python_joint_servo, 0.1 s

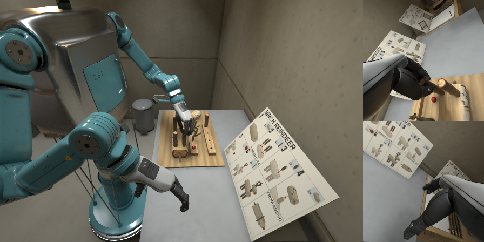R joints 15 37 3 118 35 -90 14, 452 -356 1056, 0 0 -100, 100 0 0, 96, tips 15 -12 123, 24 105 124, 6 106 125. L joints 30 22 -51 108 23 -66 18, 433 29 952, 6 -4 -100, -77 63 -7, 12, tips 15 -33 124, 24 -60 125, 6 -60 125. Torso joints 434. Base. Camera 550 -574 1460, -17 79 -59, 97 22 1
right.servo_j([0.254, 0.649, 0.058, 2.068, 0.607, -1.570, 0.250])
right.gripper.move(0.096)
right.move_thumb(0.015, -0.012, 0.123)
right.move_index(0.024, 0.105, 0.124)
right.move_middle(0.006, 0.106, 0.125)
left.servo_j([0.518, 0.386, -0.894, 1.880, 0.400, -1.160, 0.318])
left.gripper.move(0.012)
left.move_thumb(0.015, -0.033, 0.124)
left.move_index(0.024, -0.060, 0.125)
left.move_middle(0.006, -0.060, 0.125)
torso.move(0.434)
base.move(0.000, 0.000, 0.000)

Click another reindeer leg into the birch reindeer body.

right.servo_j([0.257, 0.650, 0.058, 2.069, 0.608, -1.572, 0.251])
right.move_index(0.023, 0.105, 0.124)
left.servo_j([0.522, 0.394, -0.912, 1.867, 0.398, -1.137, 0.329])
left.gripper.move(0.000)
left.move_thumb(0.016, -0.045, 0.120)
left.move_index(0.023, -0.053, 0.123)
left.move_middle(0.006, -0.053, 0.123)
torso.move(0.433)
